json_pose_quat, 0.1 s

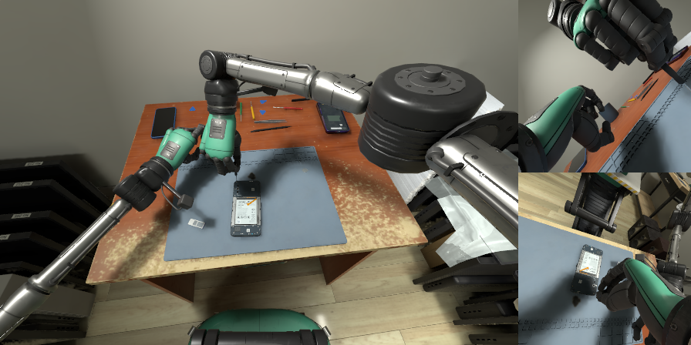R 481 59 844, 13 -15 -98, -95 26 -17, 0, tips 17 38 124, 21 50 122, 4 48 119, -9 33 67, -19 34 62. L 578 161 825, 73 -24 -63, -54 37 -76, 10, tips 17 -29 107, 18 -65 108, 7 -44 74, -10 -41 65, -21 -40 59. Base. Head 0 44. Camera 148 0 1257, 60 0 -80, 0 -100 0
{"right": {"position": [0.481, 0.059, 0.844], "rotation": [0.009, -0.599, 0.795, -0.099], "gripper": 0.000, "thumb": [0.017, 0.038, 0.124], "index": [0.021, 0.050, 0.122], "middle": [0.004, 0.048, 0.119], "ring": [-0.009, 0.033, 0.067], "little": [-0.019, 0.034, 0.062]}, "left": {"position": [0.578, 0.161, 0.825], "rotation": [0.281, -0.461, 0.777, -0.322], "gripper": 0.010, "thumb": [0.017, -0.029, 0.107], "index": [0.018, -0.065, 0.108], "middle": [0.007, -0.044, 0.074], "ring": [-0.010, -0.041, 0.065], "little": [-0.021, -0.040, 0.059]}, "base": [0.000, 0.000, 0.000], "head": [0.003, 0.766]}

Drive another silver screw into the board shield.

{"right": {"position": [0.482, 0.059, 0.845], "rotation": [0.008, -0.594, 0.798, -0.099], "thumb": [0.016, 0.044, 0.122], "index": [0.020, 0.047, 0.121], "middle": [0.005, 0.046, 0.118], "ring": [-0.009, 0.032, 0.068], "little": [-0.019, 0.033, 0.063]}, "left": {"rotation": [0.281, -0.462, 0.777, -0.322]}, "head": [0.004, 0.766]}
